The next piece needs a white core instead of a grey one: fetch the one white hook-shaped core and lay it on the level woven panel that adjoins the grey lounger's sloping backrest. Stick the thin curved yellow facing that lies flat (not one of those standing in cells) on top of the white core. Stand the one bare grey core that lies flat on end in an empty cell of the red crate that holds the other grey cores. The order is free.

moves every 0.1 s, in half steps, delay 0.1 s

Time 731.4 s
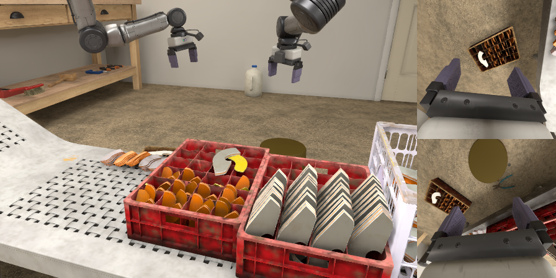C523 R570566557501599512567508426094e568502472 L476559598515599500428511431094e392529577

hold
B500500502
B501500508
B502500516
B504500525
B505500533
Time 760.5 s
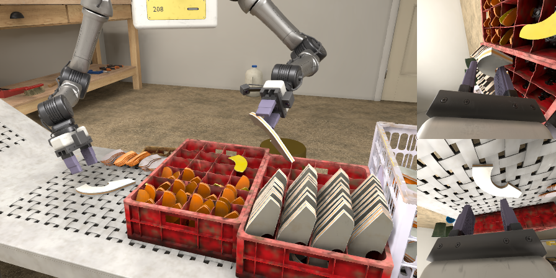C523 R410613469538591482542500591052e376569557 L540573457460547421524588541036e590550568

L551488466516440551500
L551488466516440551500
L551492466516440551500
L550494468516440551500
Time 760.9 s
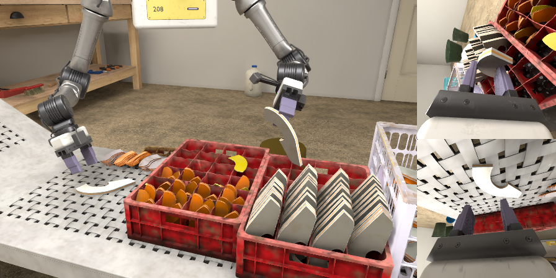C523 R410613469538591482542500591052e376569557 L551570450478545414471581550036e576561569

L549498469515442549500
L544500470514446546500e429524463
L535502476512458536500e448514465
L523500482509472524500
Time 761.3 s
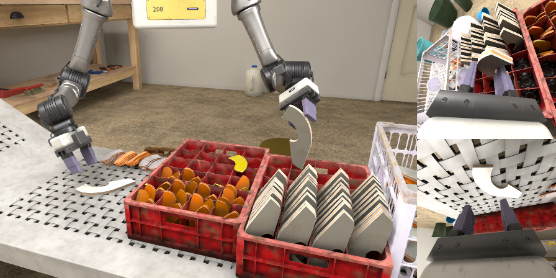C523 R409613469538591482542500591052e376569557 L560570444495550413431561539036e564566564

L510498492503486512500
hold
hold
L500500500
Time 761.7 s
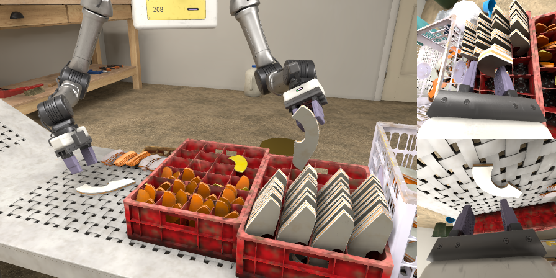C523 R410613469538591482542500591052e376569557 L563570442500552415420551531036e559567561

L501502498
L500516496501498498500
L496534494
L494554495500498500500
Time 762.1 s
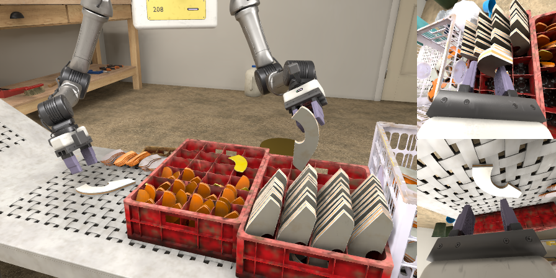C523 R410613469538591482542500591052e376569557 L563571442501553415420552531036e558567561

L496566498
L498572499e492504507
L502568501e496502505
L504564502e497502503
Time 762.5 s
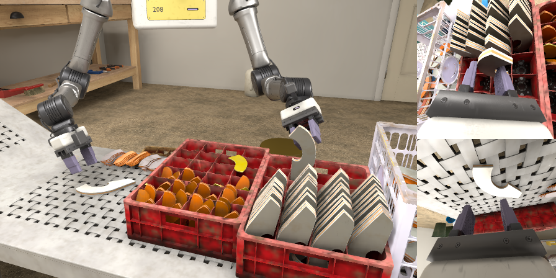C523 R409613469538591482542500591052e376569557 L562584441501552415420552530036e555568562

L502558501e496502500
L500546500e496502498
L498532499e496500498
L498522499e496500498
